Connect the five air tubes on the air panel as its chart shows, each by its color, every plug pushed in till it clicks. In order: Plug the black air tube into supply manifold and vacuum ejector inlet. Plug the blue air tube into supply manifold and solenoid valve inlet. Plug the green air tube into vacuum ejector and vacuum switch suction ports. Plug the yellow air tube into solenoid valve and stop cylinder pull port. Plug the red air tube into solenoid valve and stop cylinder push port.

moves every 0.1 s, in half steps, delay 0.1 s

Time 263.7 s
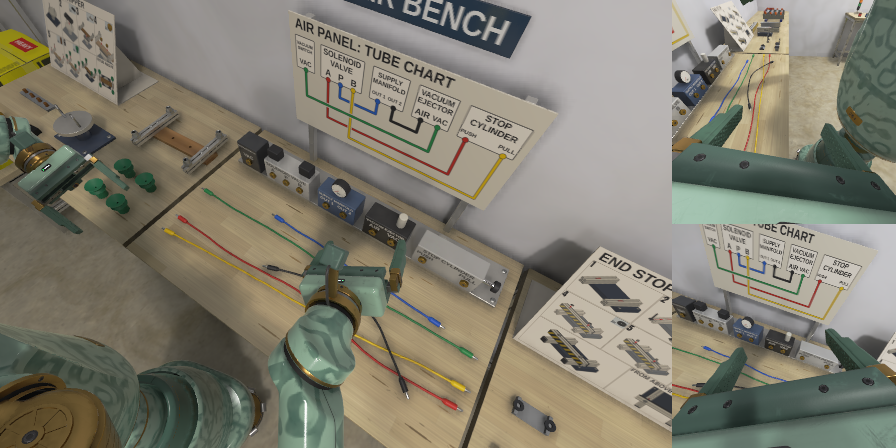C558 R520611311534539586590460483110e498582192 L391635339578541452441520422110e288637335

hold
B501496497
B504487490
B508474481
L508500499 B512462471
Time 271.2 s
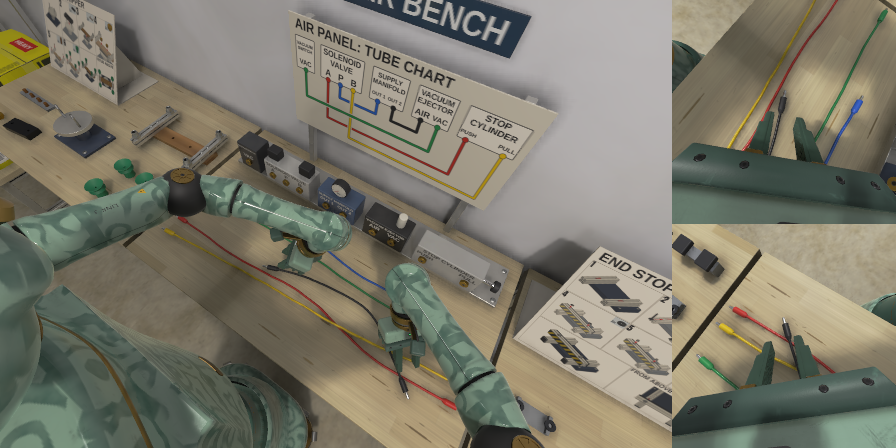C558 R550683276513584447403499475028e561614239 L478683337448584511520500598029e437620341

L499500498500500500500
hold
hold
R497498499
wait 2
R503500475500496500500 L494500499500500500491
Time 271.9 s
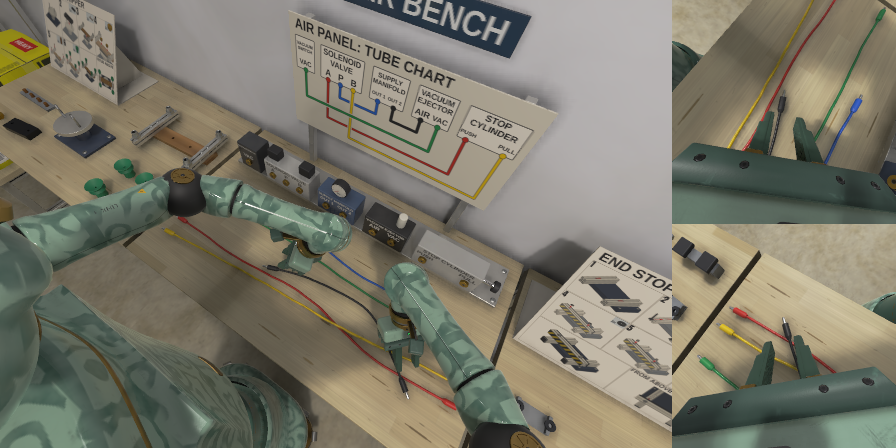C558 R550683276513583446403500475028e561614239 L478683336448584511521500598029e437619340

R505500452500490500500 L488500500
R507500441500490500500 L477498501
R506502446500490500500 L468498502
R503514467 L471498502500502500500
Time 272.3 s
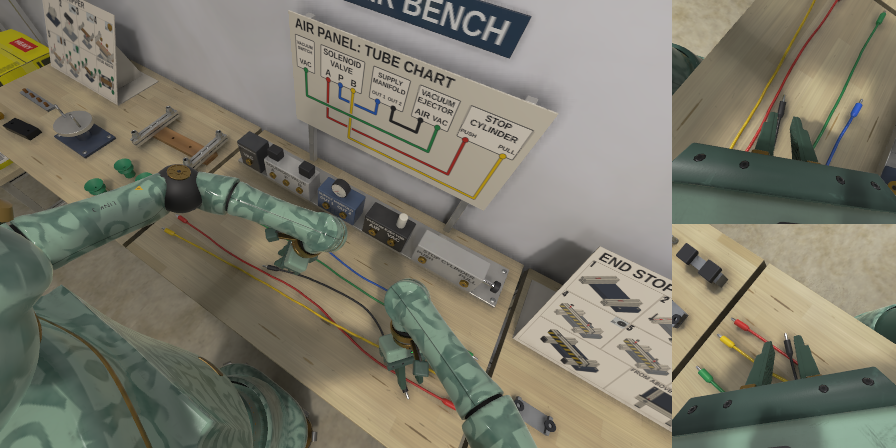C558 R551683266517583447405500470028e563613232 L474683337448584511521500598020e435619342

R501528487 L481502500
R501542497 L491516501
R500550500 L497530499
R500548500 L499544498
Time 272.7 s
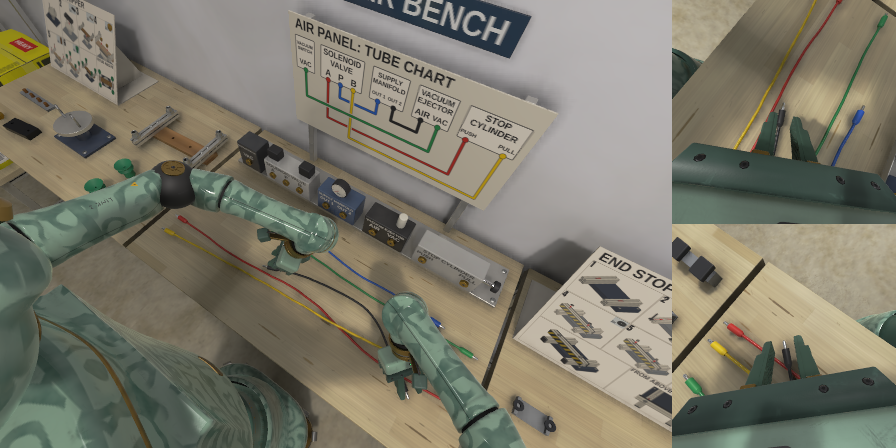C558 R552691263517583447405500468028e563617228 L471686337448584512522500598020e431620345

R500540500 L500552500
R499530498 L500552500
R498518501 L499544498
R497508509 L497530499
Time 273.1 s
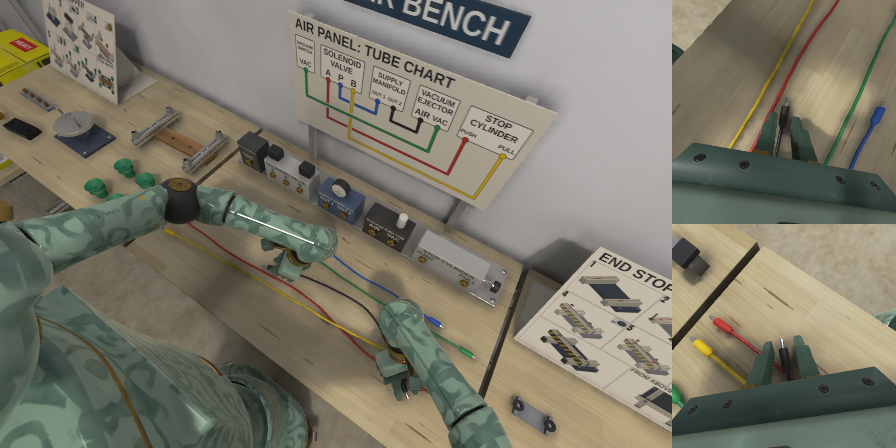C558 R552699263517583447405500468028e561622229 L471696337447584511522500598020e431628341

R495502518 L497520499500500500505
R496500519 L489510502
R497500514 L479504501e479510511
R498498508 L481504503
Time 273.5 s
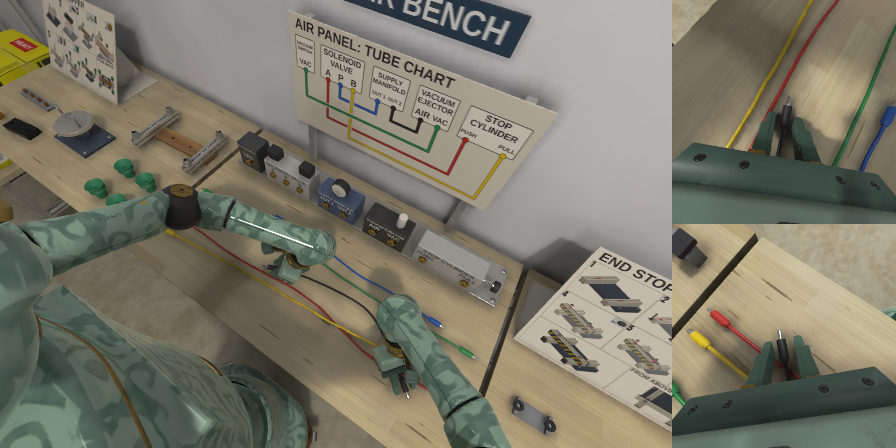C558 R551699267517583447405500468028e560623232 L470700337447584511522500598025e431631340

hold
R498500501
hold
hold
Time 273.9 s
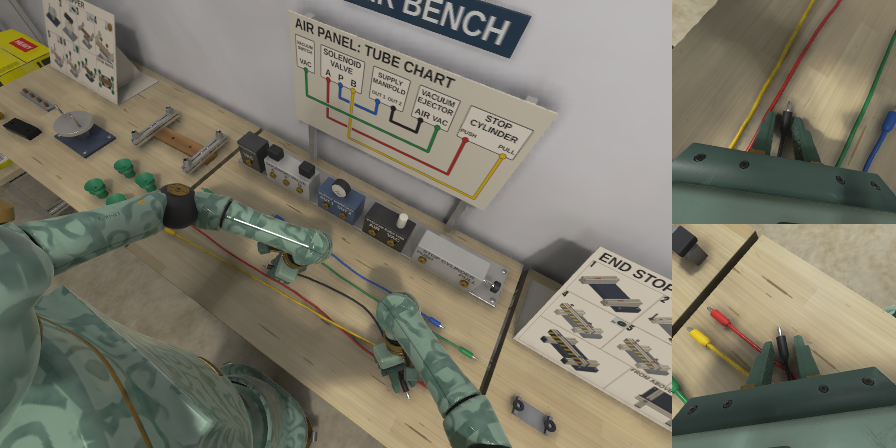C558 R551699268518583448405500468028e560623233 L468700337448584511521500598025e428632341

R502500499 L500500496
R504500500 L502500489
L503500486
L504500488
R500500500500500500472 L503500491499500498476
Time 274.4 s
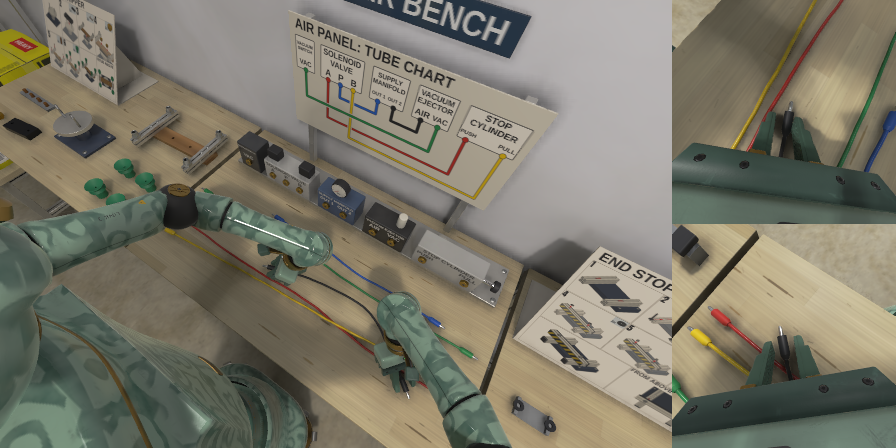C558 R551699268518583447405500468028e560623233 L468700336447584512522500598024e429632341

hold
hold
L501500502
hold
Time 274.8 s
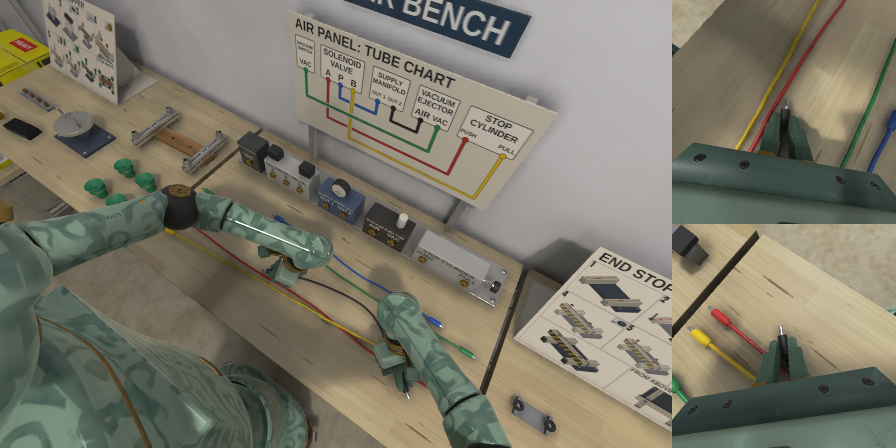C558 R551699268518583447405500468012e560624233 L469700335448584511522500598012e429632341

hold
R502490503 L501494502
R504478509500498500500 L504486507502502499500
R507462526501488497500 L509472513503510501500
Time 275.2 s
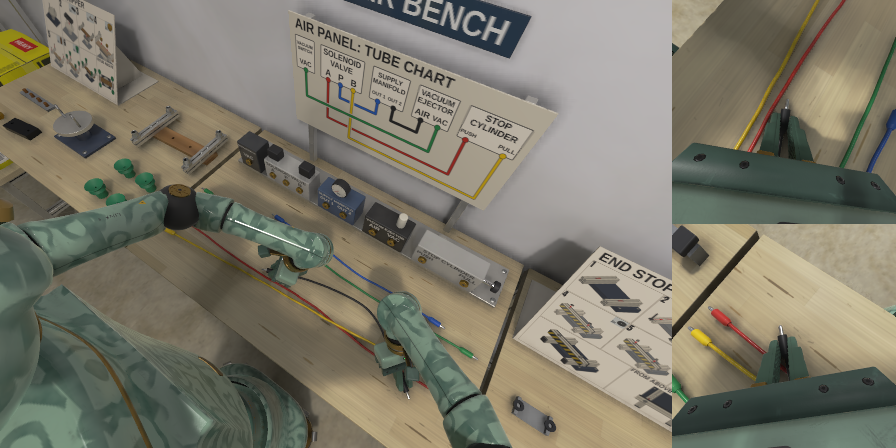C558 R552699268518583447405500468012e560623233 L469700335448585511522500598012e429632341

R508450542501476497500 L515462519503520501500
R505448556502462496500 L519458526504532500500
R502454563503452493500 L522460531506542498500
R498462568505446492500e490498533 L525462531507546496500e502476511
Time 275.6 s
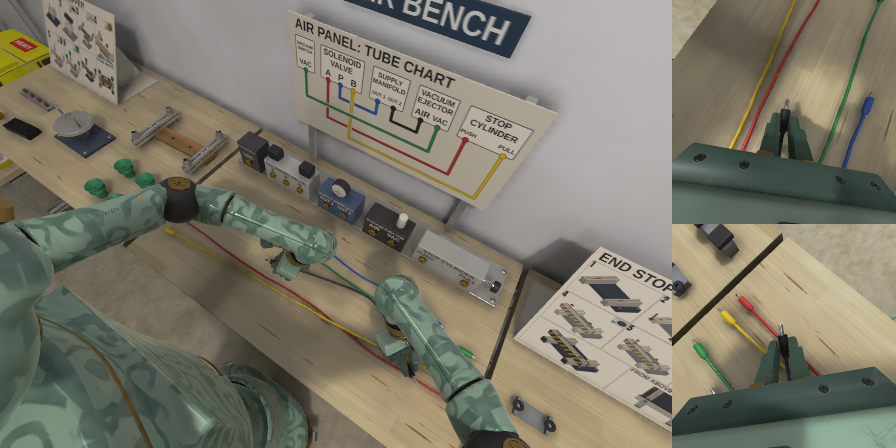C558 R553689276527583452412502452014e561619238 L472693339450584521535498594012e431627342

R497466573506444494500e488506529 L528466532507548496500
R493472574504444495500e487512528 L532468532507548496500
R491476578506446494500 L535470532507548496500
R486480578507446496500 L536474534507546496500
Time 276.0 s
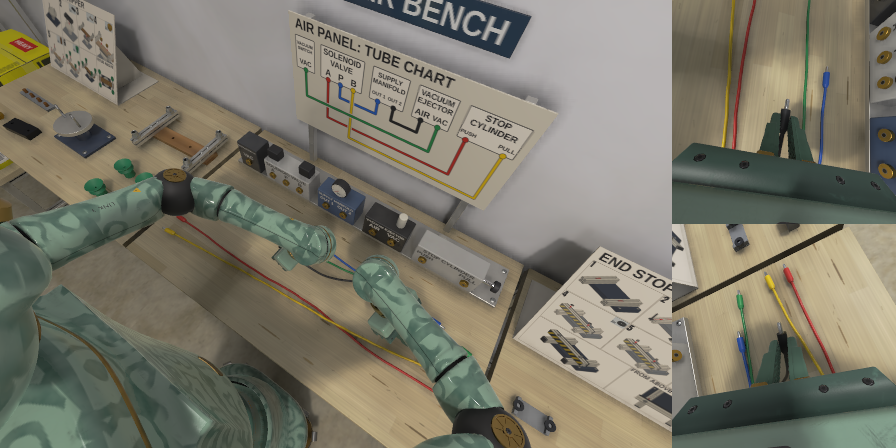C558 R553682292547583470438507422012e558619245 L478685346464584540565492575012e430624344

R483482580508444497500 L536476534504546495500
R482486579508446497500 L539480532503546493500
R480490580508446497500 L542482532505548492500
R478494581509444499500 L543486534505548492500
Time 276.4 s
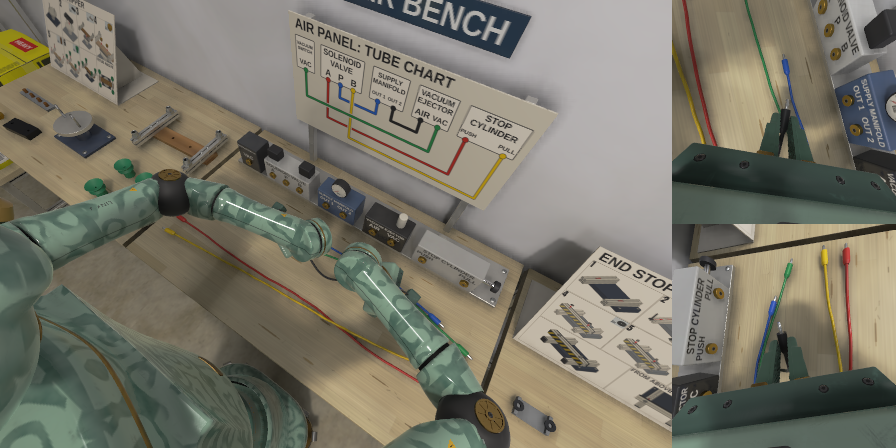C558 R550678309556582495474512404012e555623249 L487680354483584552587488548012e426627345

R475496580510444501500 L544492531502548492500e477514508
R471500581511444502500 L546496530502548492500
R470502579509444503500 L547500529502548492500
R469506577509444503500 L546506527500548493500
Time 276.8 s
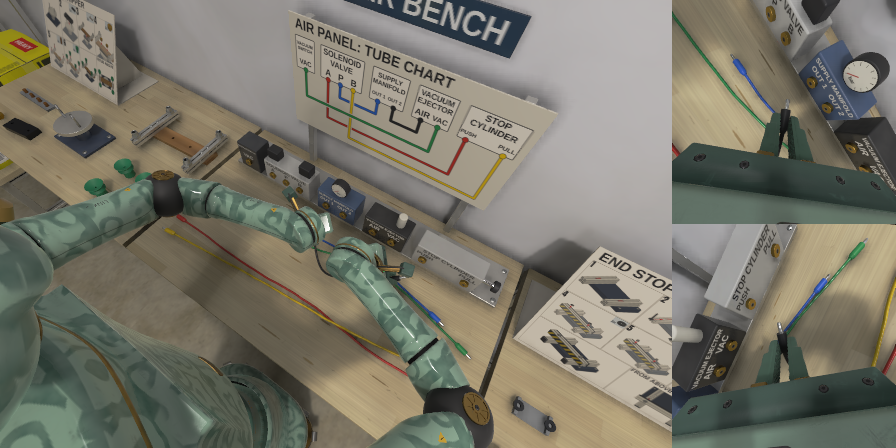C558 R545677326553582523514518403012e552627251 L496678361507583555597482515012e422629347

R466512577509444503500 L544514524499548491500
R464518573509444503500 L538526518498548489500
R462526567508444505500 L534534512496548491500
R464534552507444507500 L524538504497548492500
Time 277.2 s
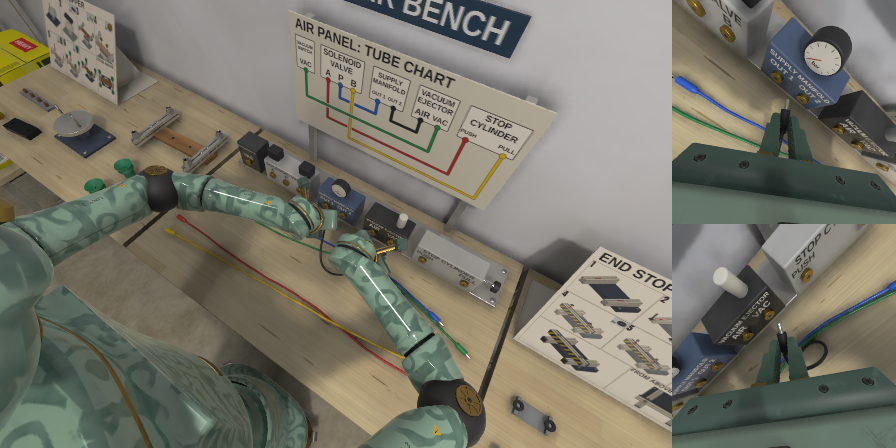C558 R538680343537581546552523418012e551628254 L506681366530582549595477480012e418629349

R471538536507448507500 L515536493497546492500
R480532517506458506500 L505526492496536493500
R486522504503472505500 L502516492495524496500
R493514497502486503500 L498512494
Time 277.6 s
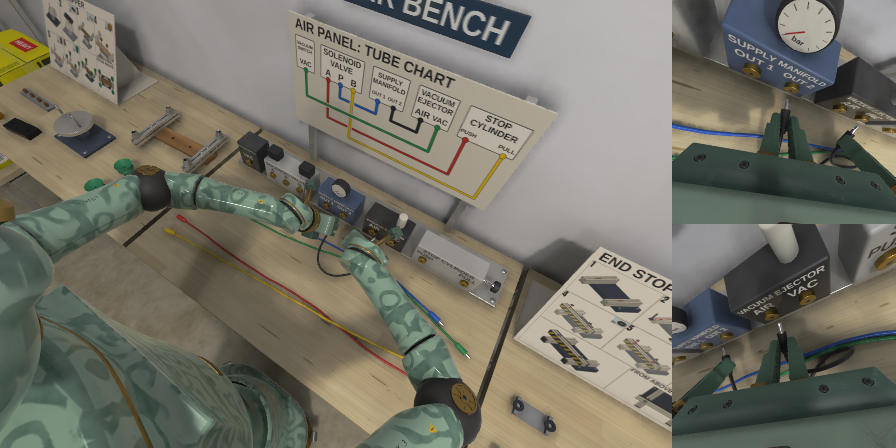C558 R531687352515580559577528443012e550630253 L510688366548581535583472452012e412631351

R498510494 L498508497499504498500
L499504498
hold
L499500498
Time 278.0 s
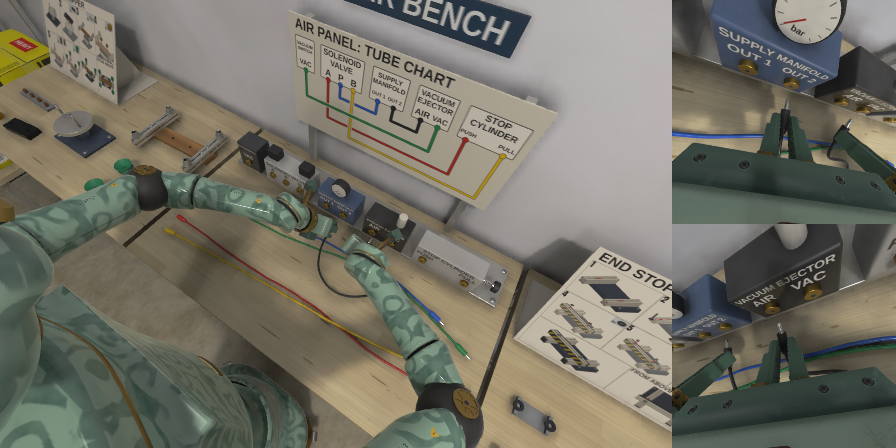C558 R530689351510579560580529448012e551630252 L510690365550580531580470447012e411631351

R500500500
hold
hold
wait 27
R498500501492498503500
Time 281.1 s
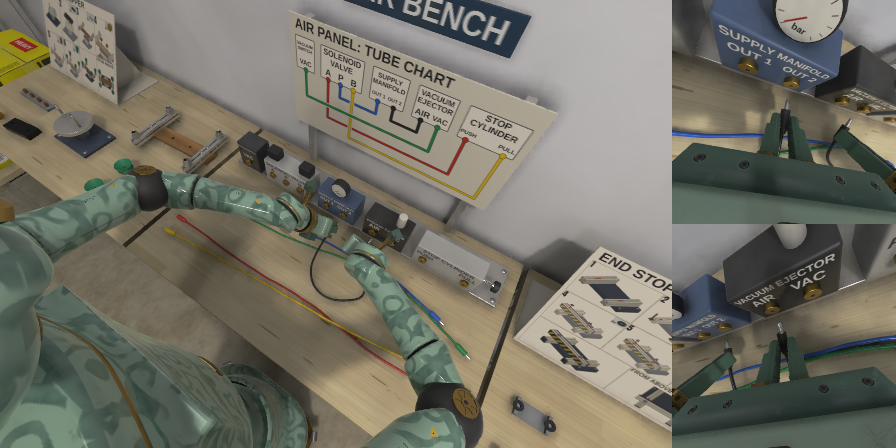C558 R530689351510579560580530448012e551630252 L510690365550580531580470448012e411631351

R499500503485496507500
R500498507479494509500
R498498508474492512500
R499498510470490512500
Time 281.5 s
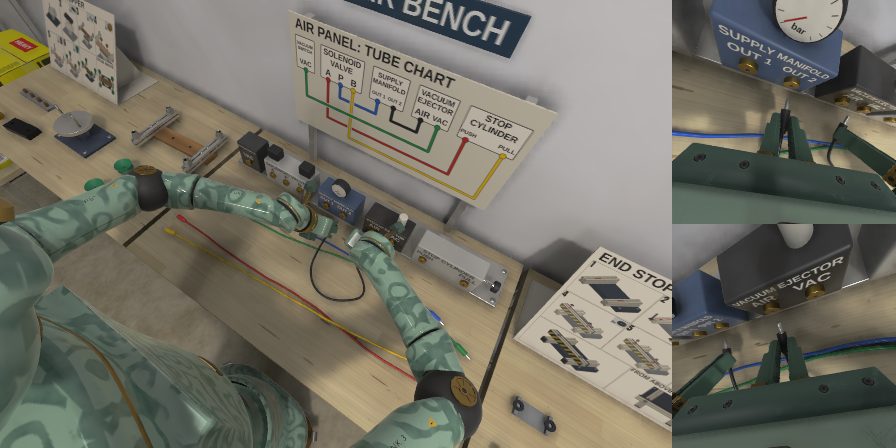C558 R531689352504586551581527447012e550627256 L510690365550580531580470448012e411631351

R499496510468490513500
R501496509469492515500
R499496506471492514500
R498496504478494510500
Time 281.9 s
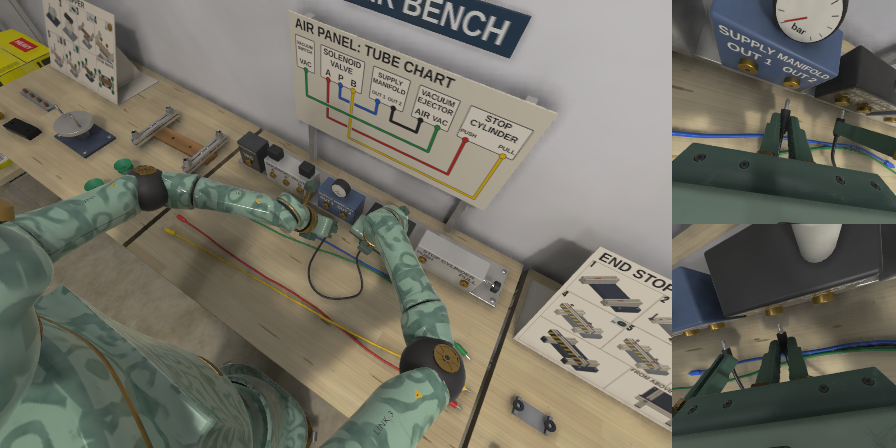C558 R531689354491595529582524447012e545623266 L510690365550580531580470448012e411631351

R498498501484496505500
hold
R500498500
R500498500
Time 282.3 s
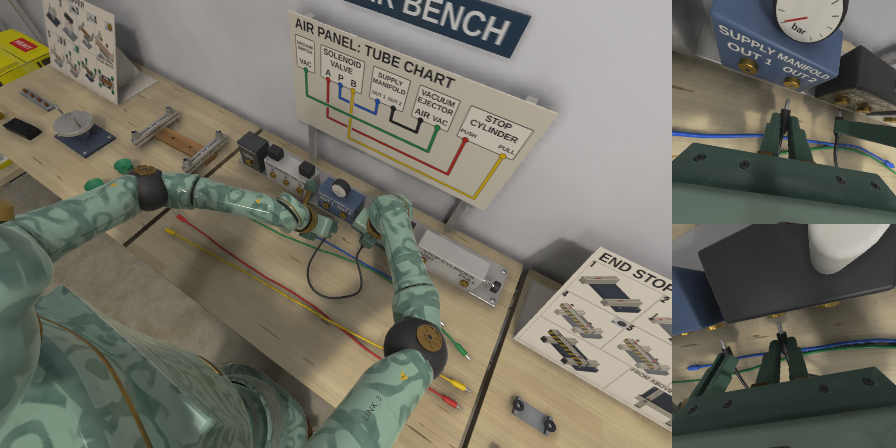C558 R531689355487597520582522447012e539622273 L510690365550580531580470448012e411631351

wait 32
R500498500 L500498500
R501498502 L502498503
R502496503 L504498507
L505496508
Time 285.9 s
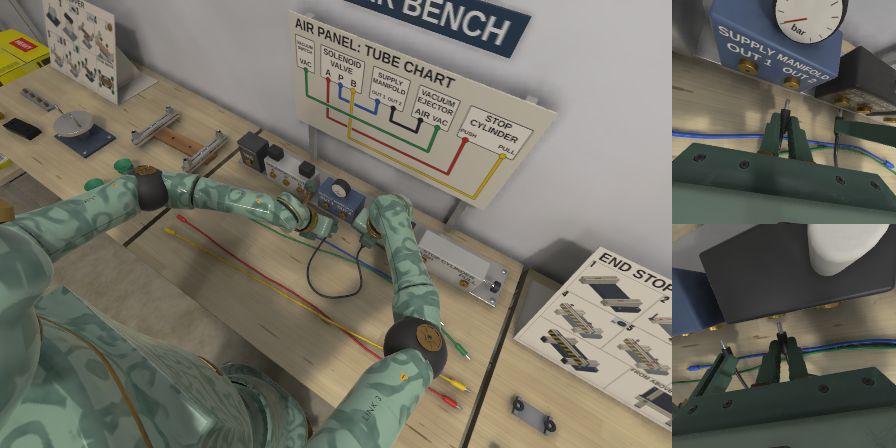C558 R531689355487597520582522447012e539622273 L510690365550580531580470448012e411631351

R499498503 L505496508
L505496508
L505496508
R502498503 L507498510
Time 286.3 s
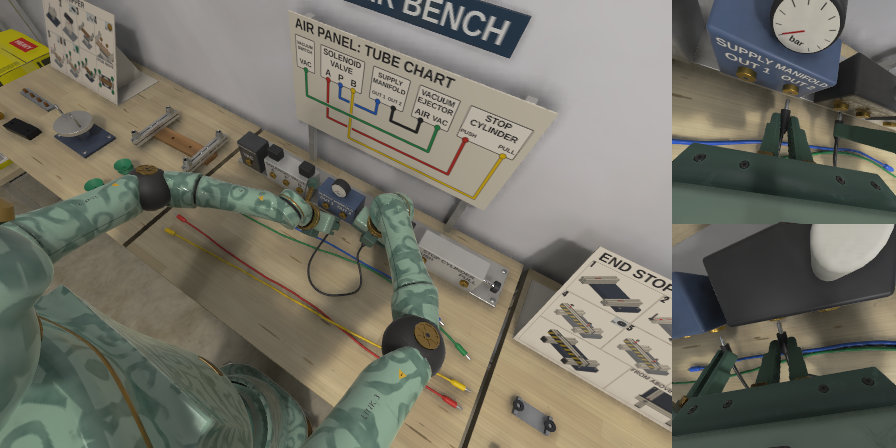C558 R531689356487597520582522447012e538622273 L511689367550581531580470448012e412631351

R506498506 L507498510
R505498508 L505498508
R505500508500500500500 L505498508
R507500510 L505498508
